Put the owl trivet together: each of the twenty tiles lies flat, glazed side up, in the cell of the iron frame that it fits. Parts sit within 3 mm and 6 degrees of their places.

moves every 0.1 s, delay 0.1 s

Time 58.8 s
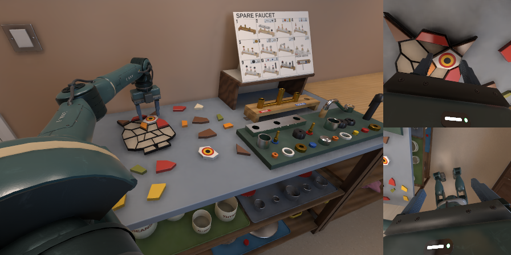C535 R561523274500600500570500429110e586482205 L450600416500600500587500549064e432548343 E545534

L538490496500512500500
L549498495500516500488
L554503494500517500500
L553506494500516500487
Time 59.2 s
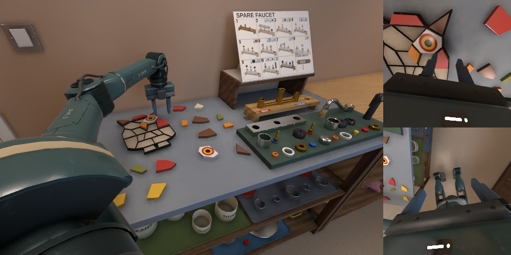C535 R561522274500600500570500429110e586482205 L468596414500600500595500531044e437546344 E545534

L545508495500514500500
L535509496500511500500
L523509497500507500500
L513507499500504500500
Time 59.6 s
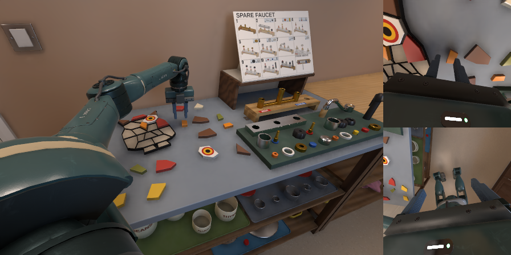C535 R561522274500600500570500429110e586482205 L484599412500600500599500513033e447547347 E545534

L505504500
L501502500
hold
hold
